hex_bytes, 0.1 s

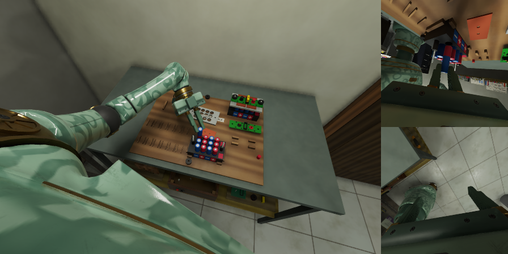R 526 463 -54, 0 100 0, 84 0 -54, 110. L 32 491 342, 41 59 -70, 87 -1 50, 17. Base. Head 32 55. Camera 608, 0 82 58, 100 0 0

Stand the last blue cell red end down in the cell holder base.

8008008008008008000007FD8097FB800800800FFF800800800800800
